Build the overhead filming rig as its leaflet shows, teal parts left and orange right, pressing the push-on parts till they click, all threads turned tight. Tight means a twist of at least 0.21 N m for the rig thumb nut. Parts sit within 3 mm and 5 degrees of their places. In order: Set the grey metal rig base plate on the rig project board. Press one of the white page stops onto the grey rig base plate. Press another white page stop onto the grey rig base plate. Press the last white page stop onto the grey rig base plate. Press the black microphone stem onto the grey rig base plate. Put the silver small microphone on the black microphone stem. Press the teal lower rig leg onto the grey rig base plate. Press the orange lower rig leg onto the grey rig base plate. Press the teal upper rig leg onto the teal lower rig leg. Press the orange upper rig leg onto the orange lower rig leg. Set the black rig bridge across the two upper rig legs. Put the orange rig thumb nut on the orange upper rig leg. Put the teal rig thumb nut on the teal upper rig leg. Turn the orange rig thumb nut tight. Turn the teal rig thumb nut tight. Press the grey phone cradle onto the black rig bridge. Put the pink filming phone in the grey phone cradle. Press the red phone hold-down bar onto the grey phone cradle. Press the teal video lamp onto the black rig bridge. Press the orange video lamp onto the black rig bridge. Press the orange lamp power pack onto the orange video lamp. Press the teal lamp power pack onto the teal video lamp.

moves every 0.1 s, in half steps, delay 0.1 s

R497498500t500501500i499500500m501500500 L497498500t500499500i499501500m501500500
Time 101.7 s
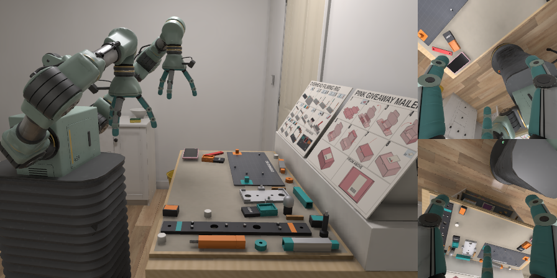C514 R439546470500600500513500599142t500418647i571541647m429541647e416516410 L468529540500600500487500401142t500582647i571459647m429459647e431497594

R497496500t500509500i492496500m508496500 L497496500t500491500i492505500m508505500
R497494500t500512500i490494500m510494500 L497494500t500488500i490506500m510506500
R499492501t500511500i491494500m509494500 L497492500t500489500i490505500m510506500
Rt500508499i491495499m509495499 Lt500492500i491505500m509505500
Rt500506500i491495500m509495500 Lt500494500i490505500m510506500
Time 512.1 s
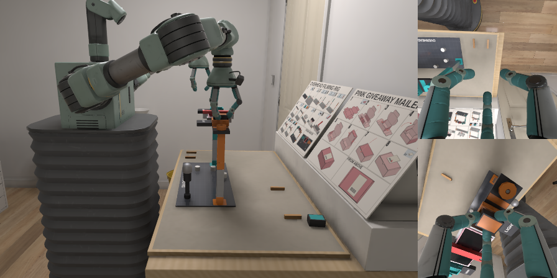C514 R512539481501600501400501496030t500478644i521511644m480511644e487487415 L489528600501600500447500584053t500535646i529482646m471483646e443496646

R497532494
R497522494
R497514494
R496506496
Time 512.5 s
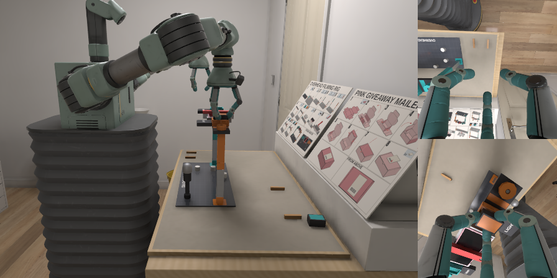C514 R512539481501600501400501496029t500478644i520511644m480511644e487487415 L489528600500600500447500584053t500535646i529482646m471483646e444496646

R496504496 L498496496
hold
hold
hold
R496504496t500517492i478487488m523488488
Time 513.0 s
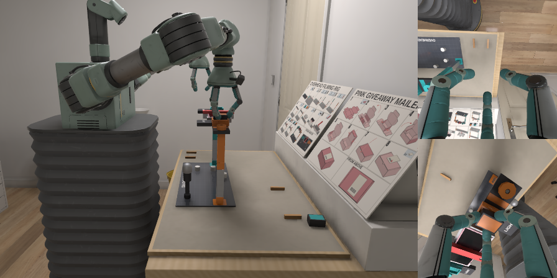C514 R512539481500600501400500496030t500478644i520511644m479511644e487487415 L489528600500600500447500584053t500535646i529482646m471483646e443496646

R497502494500500500500t500501500i499500500m501500500
R498500496t500499500i501500500m499500500
R498498496t500498500i502501500m499501500
Rt500498500i502501500m499501500
R497496497
R497490497
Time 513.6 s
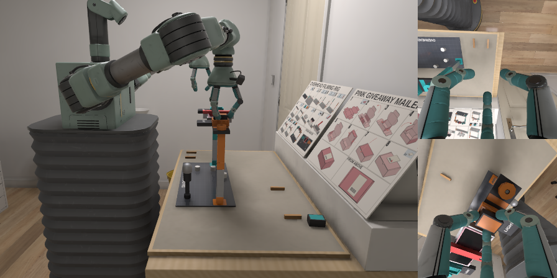C514 R512539481500600501400500496037t500475645i523513645m476512645e487487415 L489528600500600500447500584053t500535646i529482646m471483646e443496646

R497478497
R497458497m501500499
R497436497
R496418499t500499500m499501500
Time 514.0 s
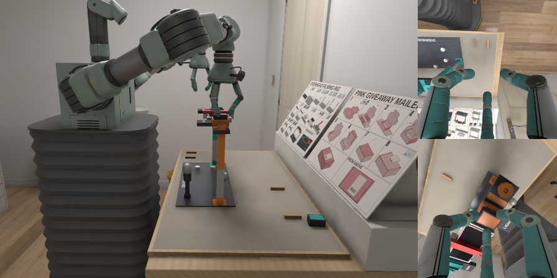C514 R512535481500600501400500496037t500474645i524513645m476513645e487485415 L489528600500600500447500584053t500535646i529482646m471483646e443496646

R497408500t500497501i502501501m497502501
R497418500t500495501i503502501m497503501
R497438497m497502501
R498464496t500497501i502502501m498502501
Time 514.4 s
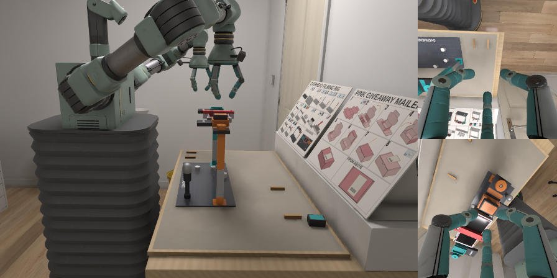C514 R512521481500600501400500496043t500471646i526514646m474514645e483476417 L489528600500600500447500584053t500535646i529482646m471483646e443496646

R498482496t500498501
Ri501501501
hold
hold
B500500501
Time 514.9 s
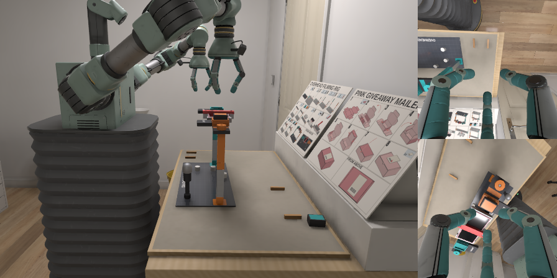C514 R512518481500600501400500496047t500468647i527516647m473516646e482474418 L490528600500600500447500584053t500535646i529482646m471483646e443496646

B500500510
B499499526
B499499543
B499499556
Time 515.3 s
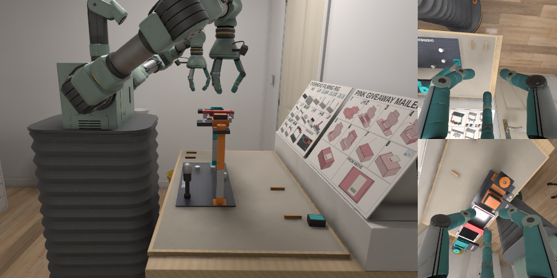C514 R513518486500600501400500491047t500468647i528516647m473516646e485474421 L485528604500600500442500582053t500535646i529482646m471483646e438496647

B498499562
B498498562
B499499555
B499499543
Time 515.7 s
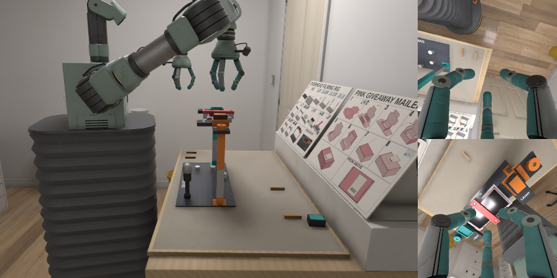C514 R514518507500600500404500473047t500468647i528516647m473516646e498474436 L465528617501600500428500570053t500535646i529482646m471483646e413496651

B499499526
hold
hold
hold
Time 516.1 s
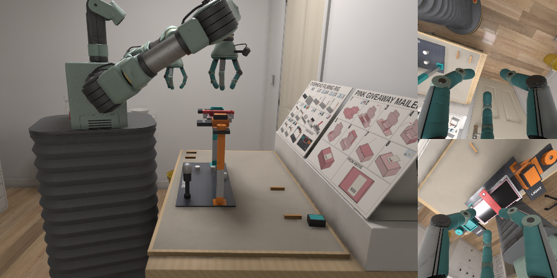C514 R514518513500600500406500467047t500468647i528516647m473516646e504474445 L458528620501600500424500565053t500535646i529482646m471483646e400496651

hold
hold
hold
hold
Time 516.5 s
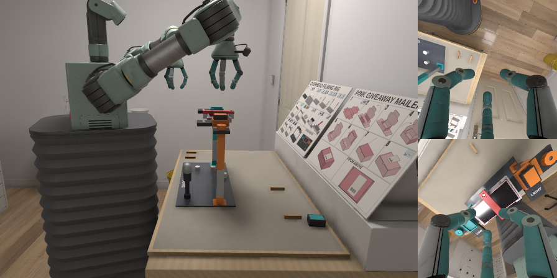C514 R514518513500600501406500467047t500468647i528516647m473516646e504474445 L458528620500600500424500565053t500535646i529482646m471483646e401496651

hold
R498498496
hold
hold
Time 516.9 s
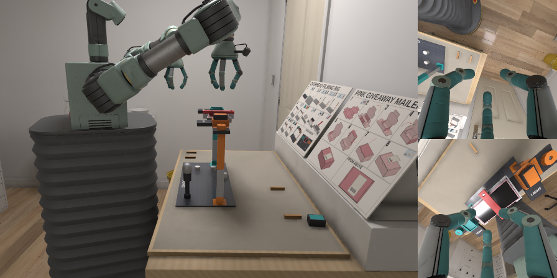C514 R514518513500600501406500467047t500468647i528516647m473516646e504474445 L458528620500600500424500565053t500535646i529482646m471483646e401496651

hold
R507506487500506500500t500499500i501500500m499501500
R516518474500512500500
R535540453500524500500
R551558433500534500500
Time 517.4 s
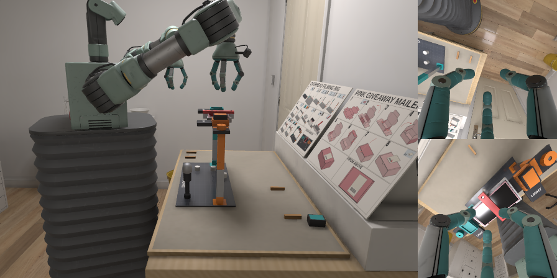C514 R516520512500600500404500471049t500467647i528516647m472516646e504474443 L458528621500600500424500565053t500535646i529482646m471483646e401496651

R566574417500544500500
R573582409500548500500
R574586405500552500500
R575586404499552499500
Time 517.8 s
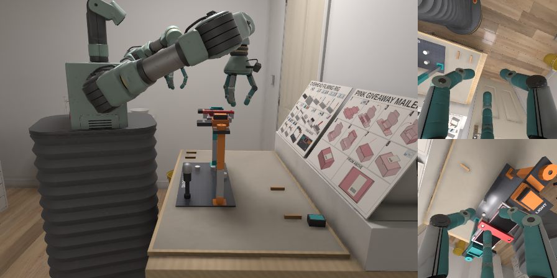C514 R527532499499600501400499494049t500467647i528516647m472517646e506483433 L458528620500600500424500565053t500535646i529482646m471483646e401496651

R575586404499552499500
R577586405499552499500
R577586405500552500500
R578586403500552500500
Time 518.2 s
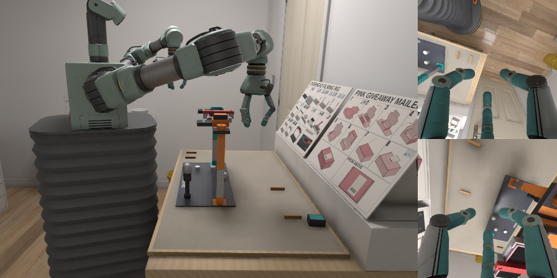C514 R540546483500600500403500524049t500467647i528516647m472517646e506493422 L458528620500600500424500565053t500535646i529482646m471483646e400496651

R577588402499552499500
R577588402499552499500
R577586405499552499500
R577586405499554499500
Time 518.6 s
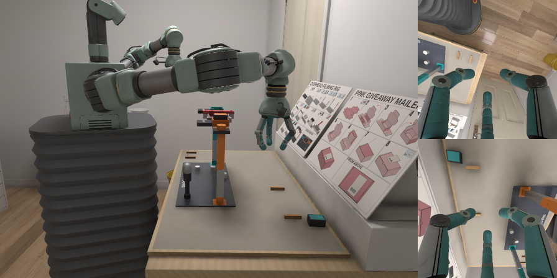C514 R553561468499600500414499552049t500467647i528516647m472517646e505503416 L458528620500600500424500565053t500535646i529482646m471483646e400496651

R577586405499554499500
R575586404499552499500
R574586405500552497500
R574586408500550497500
